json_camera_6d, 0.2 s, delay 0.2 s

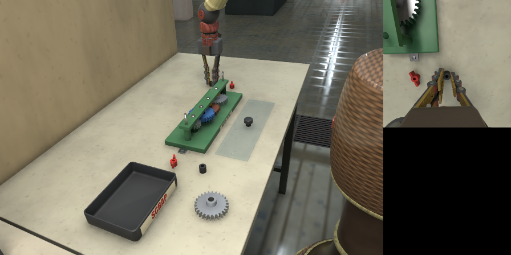R 85 -203 1286, 7 83 55, -91 -18 38, 18. Base. Camera 571, -8 -83 -55
{"arm": {"position": [0.085, -0.203, 1.286], "rotation": [-0.417, 0.530, -0.739, -0.906, -0.177, 0.384], "gripper": 0.018}, "base": [0.000, 0.000, 0.000]}

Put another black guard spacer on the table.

{"arm": {"position": [0.084, -0.202, 1.286], "rotation": [-0.416, 0.529, -0.739, -0.906, -0.175, 0.385], "gripper": 0.058}, "base": [0.000, 0.000, 0.000]}
